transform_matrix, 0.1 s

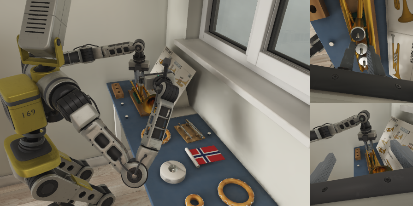R 397 -206 348, 42 91 -7, 91 -42 2, 110. L 564 112 135, 0 0 -100, 69 -73 0, 24. Base. Camera -200 -924 763, 56 65 -52, 77 -64 2
right matrix: 0.012 0.909 0.417 0.397 0.075 -0.417 0.906 -0.206 0.997 0.021 -0.074 0.348; gripper: 0.110
left matrix: 0.727 0.687 0.002 0.564 0.687 -0.727 0.000 0.112 0.002 0.001 -1.000 0.135; gripper: 0.024
base: 0.000 0.000 0.000

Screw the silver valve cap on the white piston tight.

right matrix: 0.012 0.909 0.417 0.398 0.075 -0.417 0.906 -0.206 0.997 0.021 -0.074 0.348
left matrix: 0.770 0.638 0.002 0.564 0.638 -0.770 0.000 0.111 0.002 0.001 -1.000 0.135; gripper: 0.000
